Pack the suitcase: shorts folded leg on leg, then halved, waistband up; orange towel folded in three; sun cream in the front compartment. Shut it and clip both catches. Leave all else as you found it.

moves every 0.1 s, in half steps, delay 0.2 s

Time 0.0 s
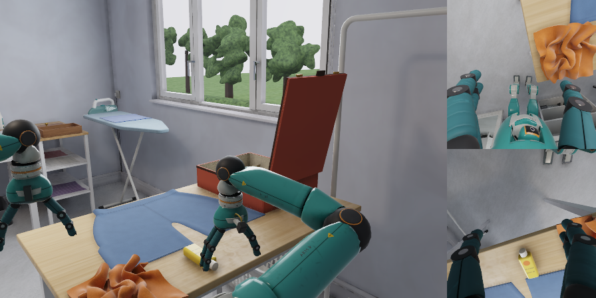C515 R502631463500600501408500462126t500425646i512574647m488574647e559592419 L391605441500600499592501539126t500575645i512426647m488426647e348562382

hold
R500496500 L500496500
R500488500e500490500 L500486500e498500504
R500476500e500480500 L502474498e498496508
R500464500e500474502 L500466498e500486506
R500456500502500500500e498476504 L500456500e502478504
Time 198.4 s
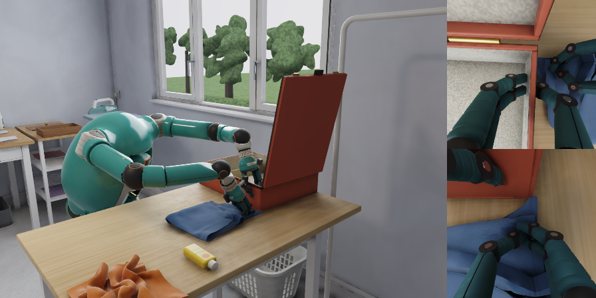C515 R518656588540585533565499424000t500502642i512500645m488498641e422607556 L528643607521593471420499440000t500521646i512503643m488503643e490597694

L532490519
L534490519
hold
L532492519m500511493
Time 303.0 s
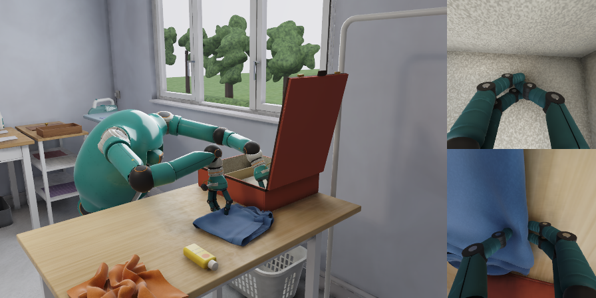C515 R495656591513598489426518565022t500476646i512516647m488515647e427610555 L549656623536583457424500435000t500498641i512497644m488510636e496608715

Ri500495500m500494500
Ri500494500m500494500
R504508498i500494499m500494499
Rt500502499i500493499m500493499
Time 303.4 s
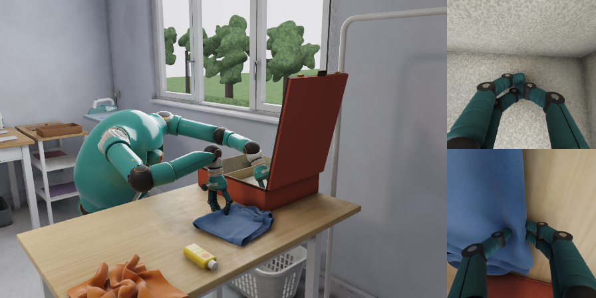C515 R495656591513598489426518565020t500475646i512513647m488512647e427610555 L549656623536583457424500435000t500498641i512497644m488510636e496608715

Ri500493499m500493499
Ri500493499m500493499
Rt500502500i500493499m500493499
Rt500501500i500492499m500492499
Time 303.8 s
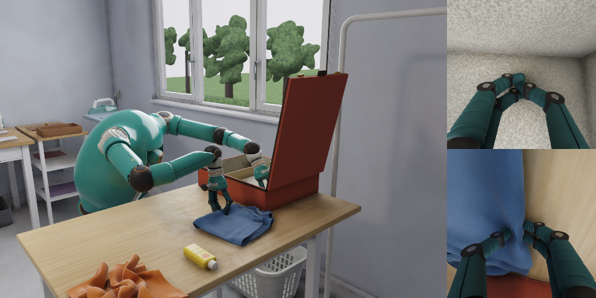C515 R495656591513598489426518565017t500474646i512509648m488508648e427610555 L549656623536583457424500435000t500498641i512497644m488510636e496608715

Ri500492499
R504508498t500513496i500490495m500490495
Rt500525491i500482490m500483490
Rt500533485i500477486m500477486
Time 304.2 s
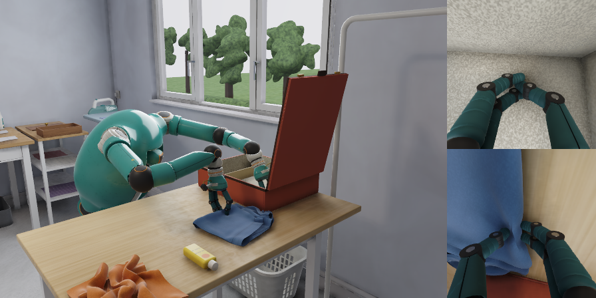C515 R495656591513598489426518565010t500475645i512503647m488502647e427610555 L549656623536583457424500435000t500498641i512497644m488510636e496608715

Rt500528487i500480488m500480488
R504510498500500502500t500526488i500482490m500482490
R504508498
hold
hold
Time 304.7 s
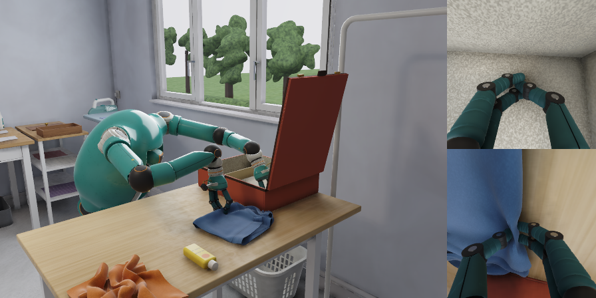C515 R495655591514598488426518565003t500479644i512500645m488499645e427610555 L549656623536583457424500435000t500498641i512497644m488510636e496608715

hold
R502508498
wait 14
R502506500
R498502500
R496500502
R494500502
R494500502
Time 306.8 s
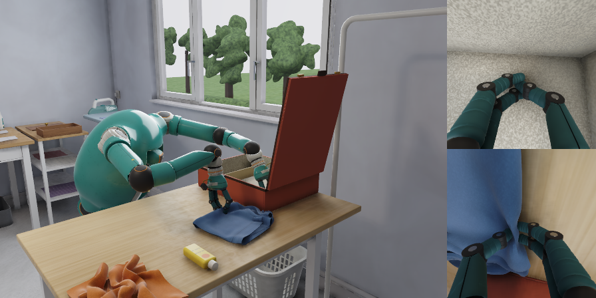C515 R494655591514598488426518565003t500479644i512500645m488499645e427609555 L549656623536583458424500435000t500498641i512497644m488510636e496608715

R494498502
R494498502
R492500502
R492502504
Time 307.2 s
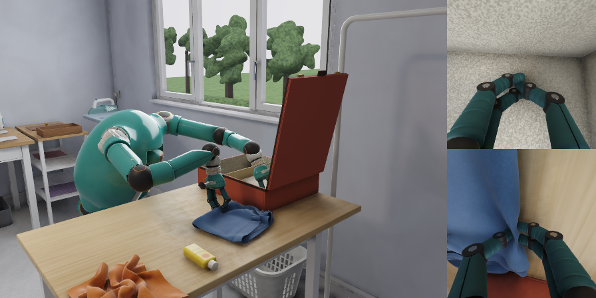C515 R492654592513598488426518565003t500479644i512500645m488499645e426609555 L549656623536583458424500435000t500498641i512497644m488510636e496608715

R494504504
R494504504
R492502504
R492502504
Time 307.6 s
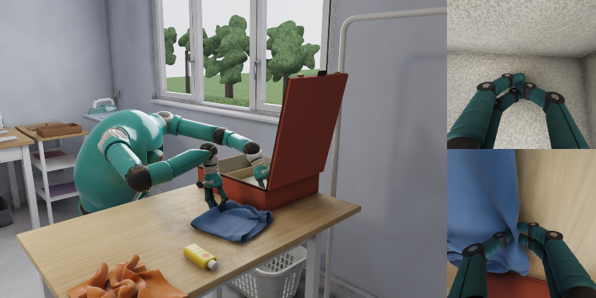C515 R490654593513598488426518565003t500479644i512500645m488499645e425609554 L549656623536583458424500435000t500498641i512497644m488510636e496608715

R492504502
R492504502
R494502504
R494502504
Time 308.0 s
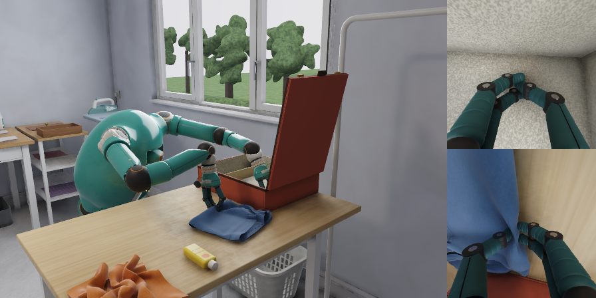C515 R487654594513598489426518565003t500479644i512500645m488499645e424609553 L549656623536583458424500435000t500498641i512497644m488510636e496608715

R494504502
R492504502
R492502504
R494502504
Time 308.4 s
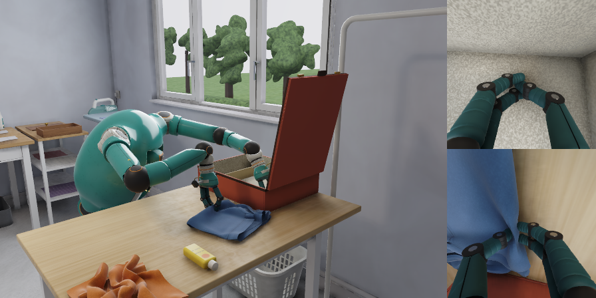C515 R485654595513598488426518565003t500479644i512500645m488499645e423609553 L549656623536583458424500435000t500498641i512497644m488510636e496608715

R494502504
R492502502
R492504502
R494504504
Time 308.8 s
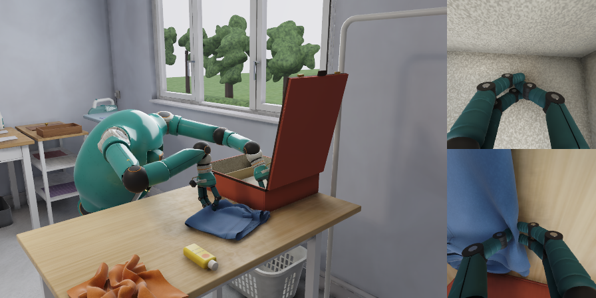C515 R483653596513598489426518565003t500479644i512500645m488499645e422609552 L549656623536583458424500435000t500498641i512497644m488510636e496608715

R494502504
R492502502
R492504502
R492504504
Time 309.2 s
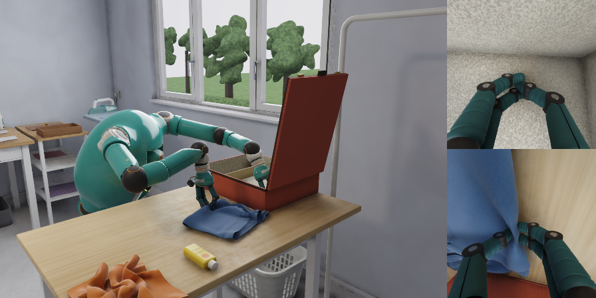C515 R480654597513598488426518565003t500479644i512500645m488499645e421609552 L549656623536583458424500435000t500498641i512497644m488510636e496608715

R494502504
R494502504
R492502502
R492502502
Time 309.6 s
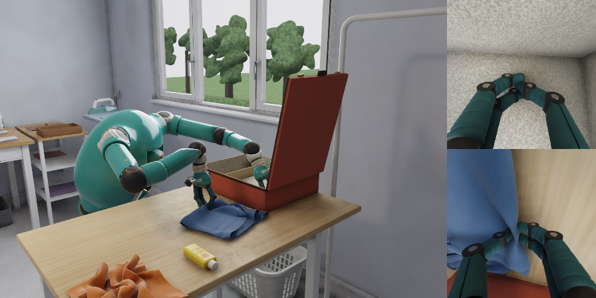C515 R478654598513598488426518565003t500480644i512500645m488499645e421609552 L549656623536583458424500435000t500498641i512497644m488510636e496608715

R494502504
R494504504
R492504504
R492502504
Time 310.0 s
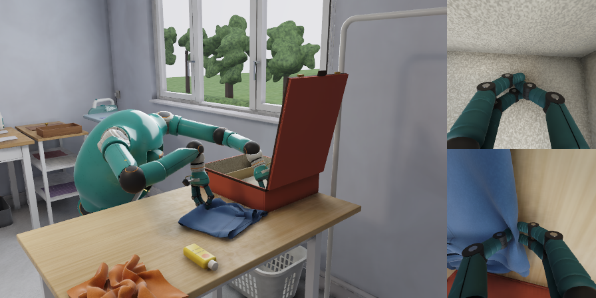C515 R476653599513598488426518565003t500480644i512500645m488499645e420609551 L549656623536583458424500435000t500498641i512497644m488510636e496608715

R492502504
R494502502
R496504502
hold
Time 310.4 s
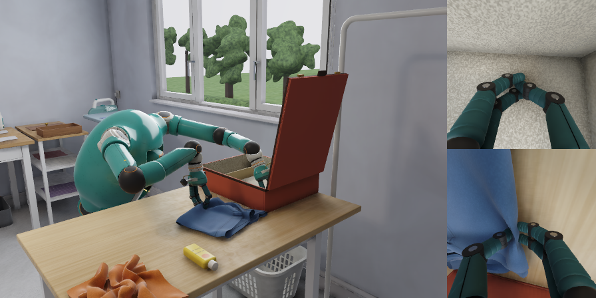C515 R474653600513598488426518565003t500480644i512500645m488500645e419609551 L549656623536583458424500435000t500498641i512497644m488510636e496608715

hold
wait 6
R498502500
R494502500
R492504500
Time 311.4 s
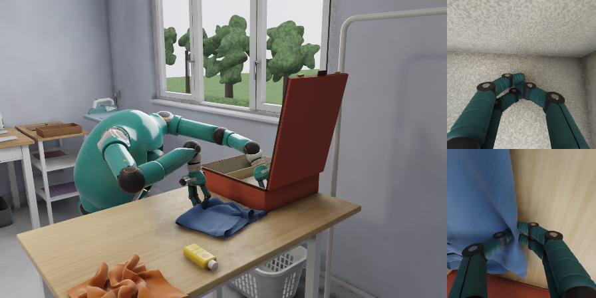C515 R473654600513598489426518565003t500480644i512500645m488500645e419609551 L549656623536583458424500435000t500498641i512497644m488510636e496608715

R492504500
R492504500
R492502500
R492502500
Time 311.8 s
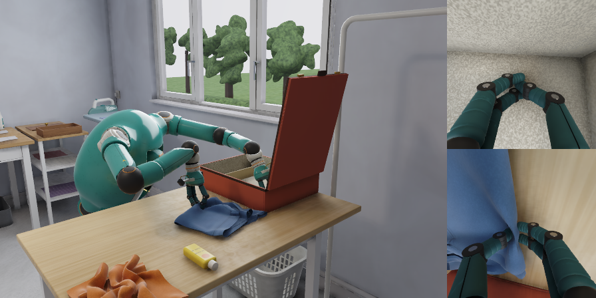C515 R471654601513598488426518565003t500479644i512500645m488499645e418609550 L549656623536583458424500435000t500498641i512497644m488510636e496608715

R492504500
hold
hold
hold
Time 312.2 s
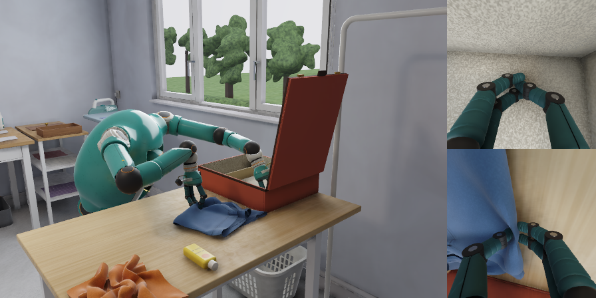C515 R469654601513598488426518565003t500479644i512500645m488499645e417609550 L549656623536583458424500435000t500498641i512497644m488510636e496608715

R504502498500500500500
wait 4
Rt500524490i500485491m500485491
Rt500514495i500499497m500498497
Rt500502500i500516501m500516501
Rt500496501i500521501m500521501
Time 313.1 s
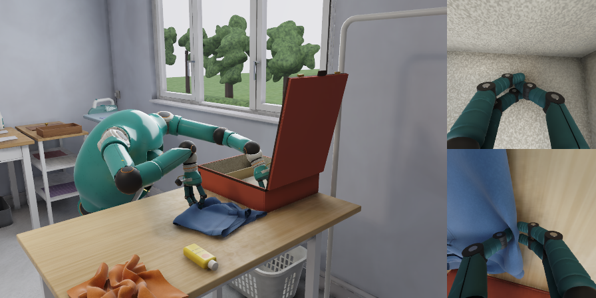C515 R469654601514598488426518565003t500479644i512500645m488500645e417609550 L549656623536583458424500435000t500498641i512497644m488510636e496608715

Rt500494502i500521501m500522501
Ri500513501m500513501
Rt500498501i500505501m500505501
hold
